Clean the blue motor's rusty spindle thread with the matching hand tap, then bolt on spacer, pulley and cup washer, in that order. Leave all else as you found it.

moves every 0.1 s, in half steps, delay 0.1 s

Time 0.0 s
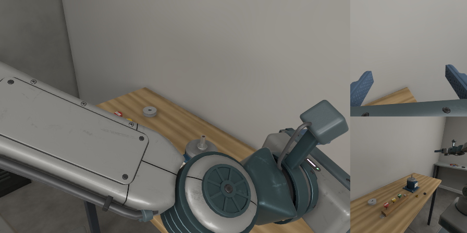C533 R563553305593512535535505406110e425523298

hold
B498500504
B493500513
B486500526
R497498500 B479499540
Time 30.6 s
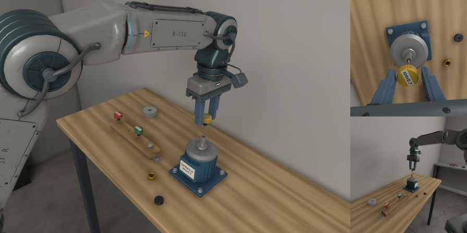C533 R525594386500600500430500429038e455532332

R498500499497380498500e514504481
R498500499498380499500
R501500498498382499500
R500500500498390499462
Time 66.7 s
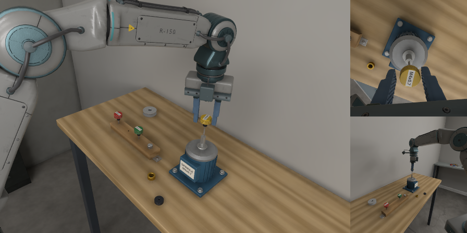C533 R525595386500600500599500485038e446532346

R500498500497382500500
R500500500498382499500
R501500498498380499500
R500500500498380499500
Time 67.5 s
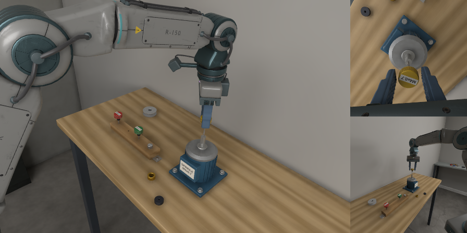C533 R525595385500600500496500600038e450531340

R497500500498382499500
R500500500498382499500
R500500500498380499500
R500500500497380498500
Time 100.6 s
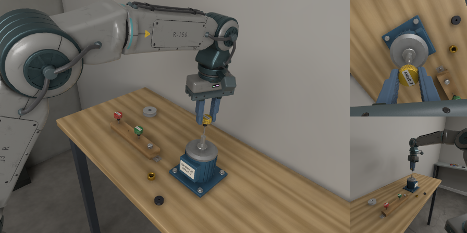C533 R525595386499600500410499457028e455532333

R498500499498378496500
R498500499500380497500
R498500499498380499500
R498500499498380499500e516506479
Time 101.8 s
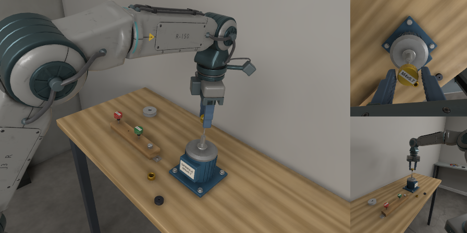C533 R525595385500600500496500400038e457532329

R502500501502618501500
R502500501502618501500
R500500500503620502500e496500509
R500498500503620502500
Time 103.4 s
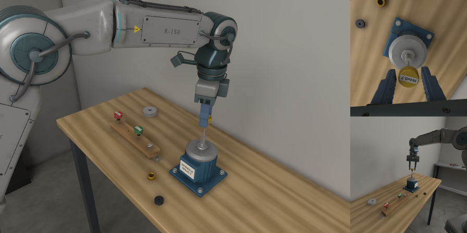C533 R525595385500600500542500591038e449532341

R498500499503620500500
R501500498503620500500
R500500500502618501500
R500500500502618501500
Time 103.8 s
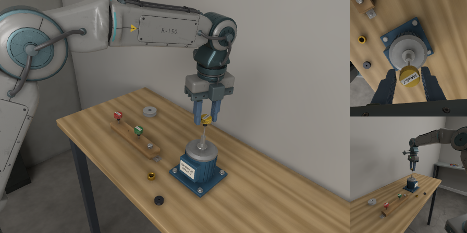C533 R525595385500600500597500525038e447532345

R500500500503620500500
R498500499503620500500e493502510
R500500500502610501462
R500500500502570501500
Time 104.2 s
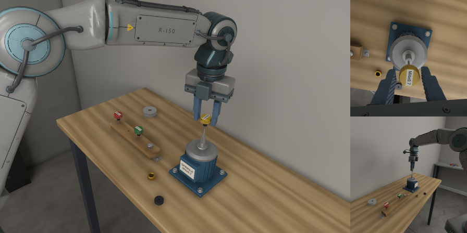C533 R525595386500600500581500441038e445533348

R499498502500526500500
hold
hold
hold
R499498502500450500500
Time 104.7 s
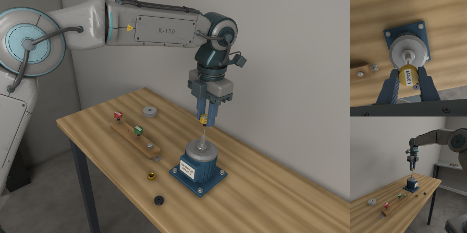C533 R525595385500600500558500419028e445533349

R499498502498402499500
R499498502498382499500
R499498502498380499500
R499498502497378498500
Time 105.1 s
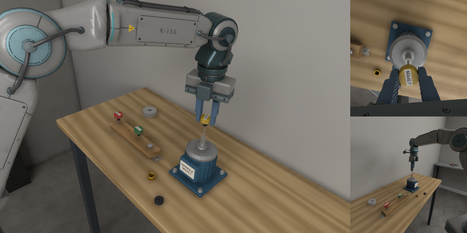C533 R525595385500600501593501463028e446533347

R499498502497378498500
R498498503497380498500
R496498502498380499500
R496498502498378499500e508494479
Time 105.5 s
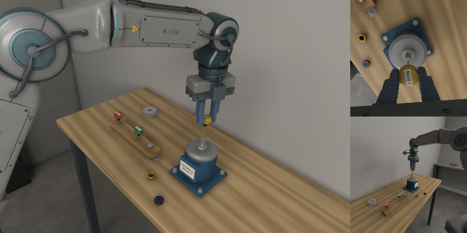C533 R525595385500600500588500548028e448532344

R496498502498378499500
R496498502498378499500
R494500501498380499500
R496500499498380499500
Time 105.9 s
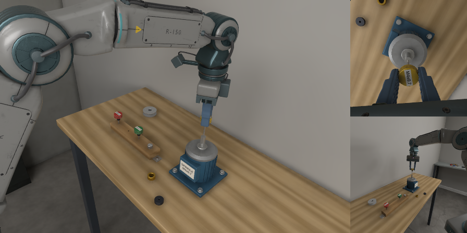C533 R525595385500600500518500598028e450532341

R496500499498378499500
R496500499496378499500
R496498499496380499500
R496498499497380498500
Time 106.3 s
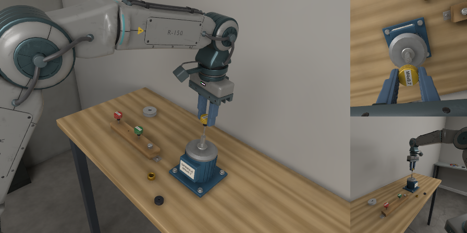C533 R525595386500600501436499577028e451531338

R496498499497378498500e512500481
R497498498497378498500
R497498498497380498500
R497498498498380496500
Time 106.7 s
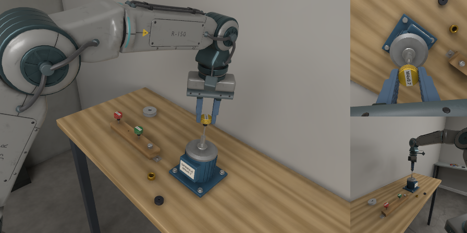C533 R525595386499600501400499499028e454532334

R497498498498378496500
R497498498498378496500
R498498499498380496500
R498498499498380496500
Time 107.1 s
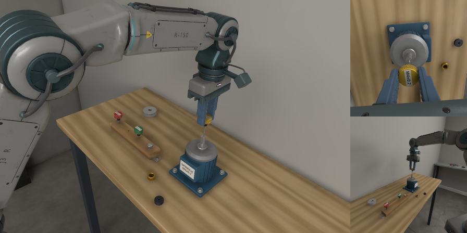C533 R525595386499600500438500422028e456532332

R498498499498380496500e511504478
R498498499500380497500
R498498499498388499500
R498498499498430499500
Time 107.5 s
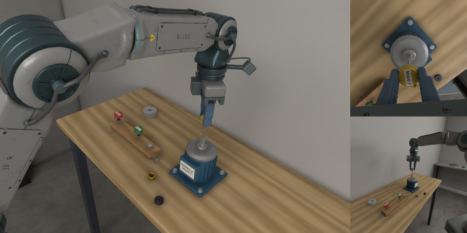C533 R525595385500600500521500402028e459533328

R498498499500482500510
R498498499500544500500
R498498499500594500500
R499500502502616501500
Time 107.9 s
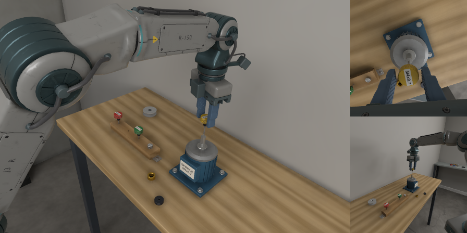C533 R525595385500600500538500407038e459533327

R502500501502620501500
R500500500502620501500
R500500500502618501500
R500500500503618502500
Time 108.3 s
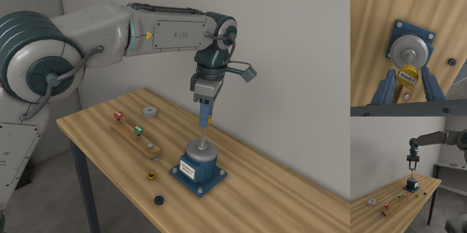C533 R525595385500600500453500412038e456532331

R500500500503620502500
R500500500502620501500e493498510
R500500500502618501500
R500500500502618501500
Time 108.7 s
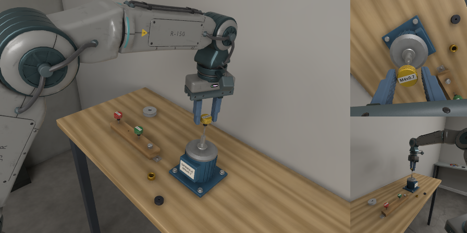C533 R525595385500600500402500480038e454532334

R500500500502620501500
R500500500502620501500
R500500500503620502500
R500500500503618502500
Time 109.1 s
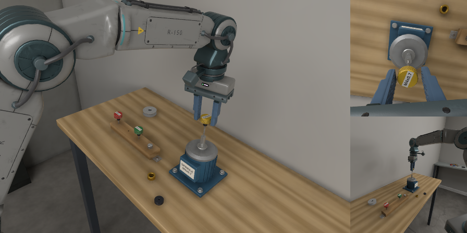C533 R525595385500600500422500563038e451531337

R500500500502618501500
R500500500502620501500
R500500500502620501500e496500509
R500500500502620501500
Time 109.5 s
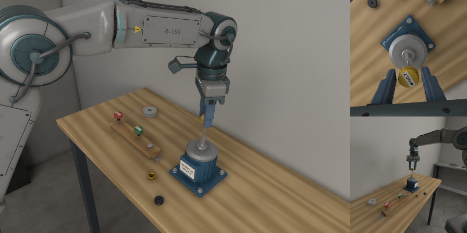C533 R525594385500600500499500600038e449531340

R500500500502618501500
R499500502503618500500
R499500502503620500500
R500498500502620501500
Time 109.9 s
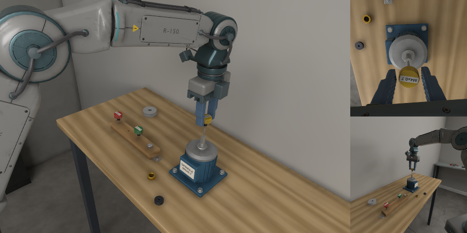C533 R525595386500600500577500564038e448532343

R500500500503618502500
R500500500503618500500
R498500499503620500500
R500500500502620501500e494504511
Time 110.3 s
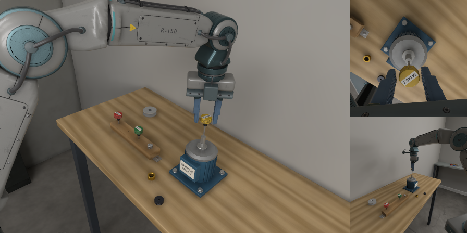C533 R525594385500600500598500482038e446532347

R501500498502610501462
R501500498500570500500
R499500502500526500500
hold
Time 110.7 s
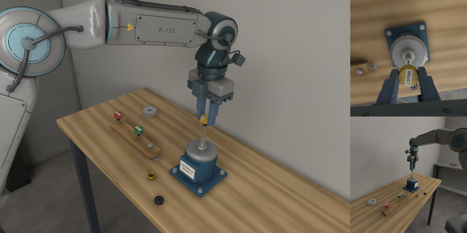C533 R525594385500600500560500420028e445533349

hold
hold
R499500502500450500500
R499500502498402499500
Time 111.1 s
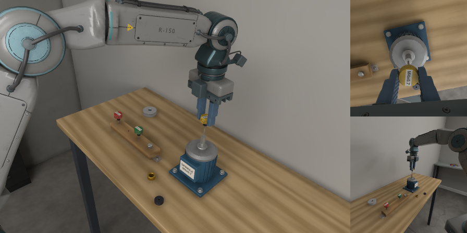C533 R525594385500600500562500421028e445533349

R499500502498382499500
R499500502497380498500
R499500502497380498500
R499500502497378498500
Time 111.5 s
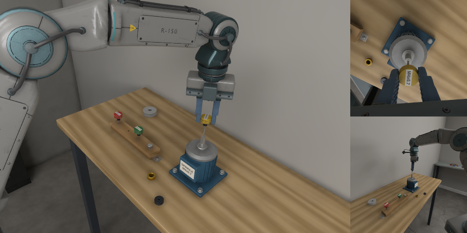C533 R525594385500600500600500495028e446532346

R497500500497378498500
R497500500498380499500
R497500500498380499500
R497500500498378499500e510498480
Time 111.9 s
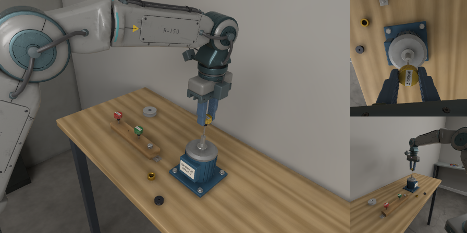C533 R525594385500600500568500574028e448532343

R497500500498378499500
R497500500498378499500
R496500499497380498500
R496500499496380499500
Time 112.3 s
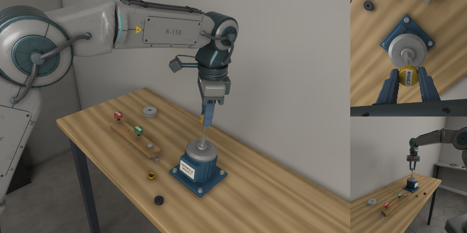C533 R525594386500600501485499599028e450532340

R496500499496378499500
R496500499496378499500
R496500499497380498500
R496500499497380498500e512500481
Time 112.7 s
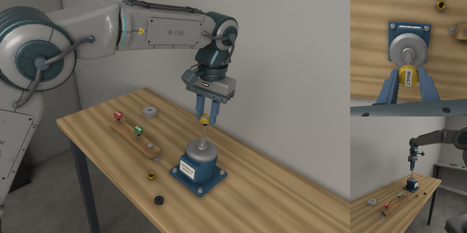C533 R525594386500600501414499552028e452532337

R497500498497378498500
R497500498497378498500
R497500498497380498500
R497500498498380496500
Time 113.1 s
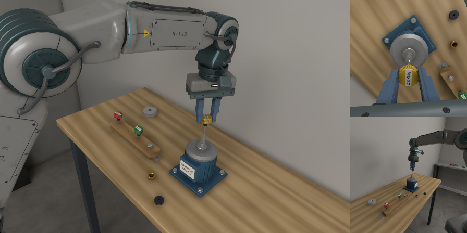C533 R525594386499600501406499467028e454532334

R497500498498378496500
R498500499498378496500
R498500499498380499500
R498500499498380499500e514504478
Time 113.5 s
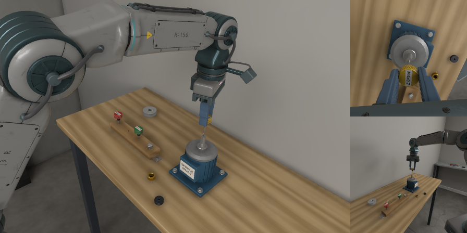C533 R525594386500600500466500406028e456532331

R498500499498380499500
R498500499498388499500
R498498499498430499500
R498500499498482499510
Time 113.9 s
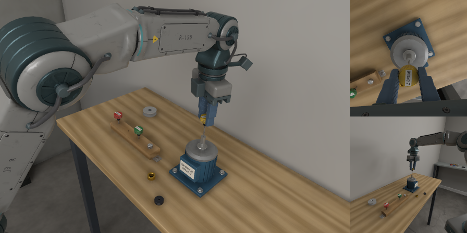C533 R525595385499600501546501411028e459533327

R498500499498544499500
R498500499500594500500
R499498502502616501500
R500498500502618501500
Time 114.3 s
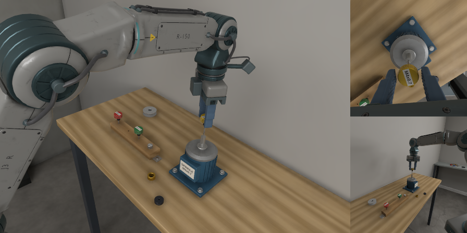C533 R525595385500600500507500400038e458533328

R500500500502618501500
R500500500502620501500
R500500500502620501500
R500498500502620501500e493500510
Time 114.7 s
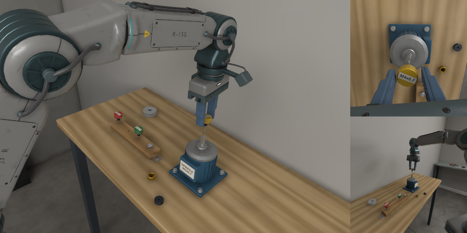C533 R525594385500600500427500431038e455532332

R500500500502620501500
R500500500502618501500
R500500500502618501500
R500500500503620502500
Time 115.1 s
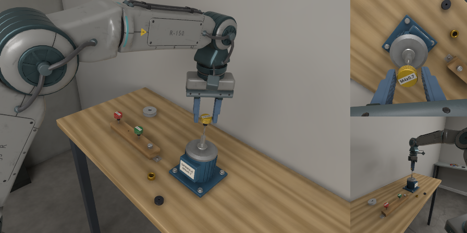C533 R525594385500600500401500512038e453532335

R500500500503620502500
R500500500502618501500
R500500500502618501500
R500500500502620501500
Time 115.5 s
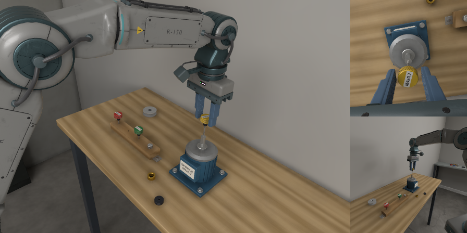C533 R525594385500600500447500585038e451532338

R500500500502620501500e496500509
R500500500502618501500
R500500500502618501500
R499500502502620501500
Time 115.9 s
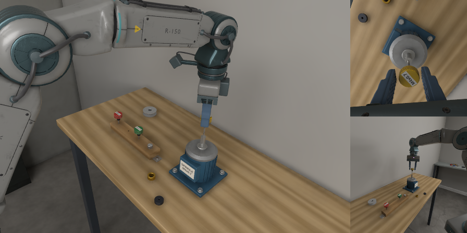C533 R525594385500600500531500595038e450532340

R499500502503620500500
R500500500503620500500
R500500500502618501500
R500500500502618501500
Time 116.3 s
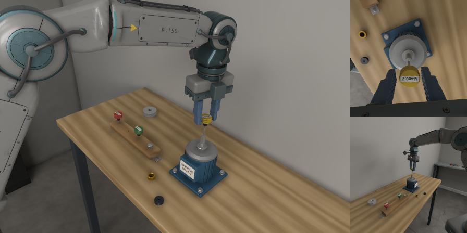C533 R525594386500600500594500535038e447532344

R500500500503620500500
R500498500503620500500e493500510
R500500500502618501500
R501500498502610501462
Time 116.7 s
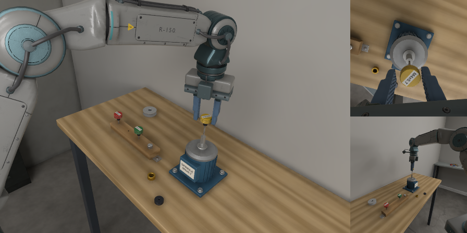C533 R525594386500600500587500450038e446532347

R500500500502570501500
R500500500500526500500
hold
hold
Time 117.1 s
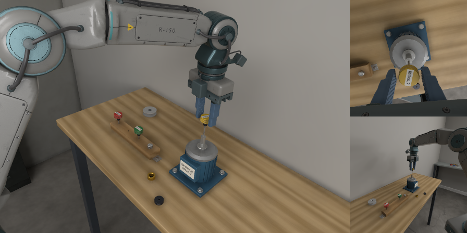C533 R525594385500600500559500419029e445533350

hold
hold
hold
R499500502500452500500
R499500502498402499500
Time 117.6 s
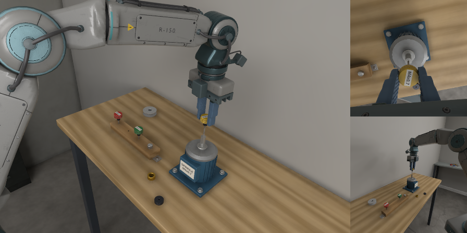C533 R525594385500600500562500421028e445533350

R499500502498382499500
R497500500498380499500
R497500500497380498500
R497500500497380498500
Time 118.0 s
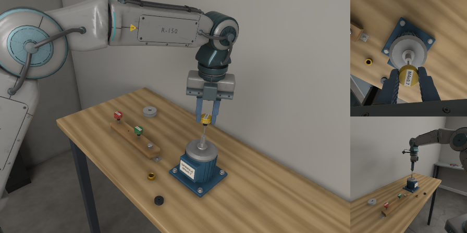C533 R525594385499600501600501495028e447532346

R497500500497380498500
R497500500498378499500
R497500500498378499500e510498477
R497500500498380499500
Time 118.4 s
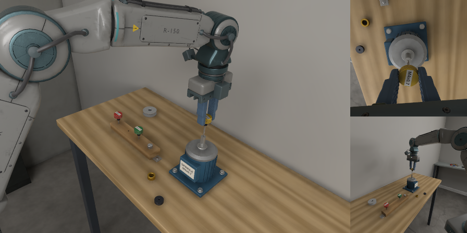C533 R525594385500600500567500574028e448532344

R497500500498380499500
R497500500497380498500
R497500500497380498500
R496500499498378499500
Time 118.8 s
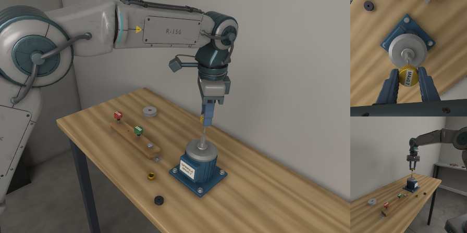C533 R525594386500600500486500599028e450532340

R496500499497378500500
R496500499496380499500
R496500499497380498500
R497500498497380498500
